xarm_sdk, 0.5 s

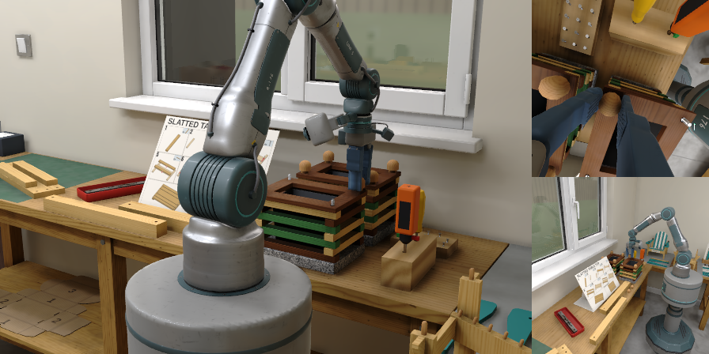R 504 -195 187, -1 0 -100, -95 32 1, 29. Base. Camera -1107 -351 647, 94 22 -27, 23 -97 0
arm.set_servo_cartesian([503.6, -195.1, 186.6, 179.4, -0.4, -108.4])
arm.set_gripper_position(277)
base.move(0.0, 0.0, 0.0)

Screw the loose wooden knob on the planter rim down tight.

arm.set_servo_cartesian([517.4, -185.6, 187.1, 179.9, -0.3, -175.3])
arm.set_gripper_position(183)
base.move(0.0, -0.1, 0.0)
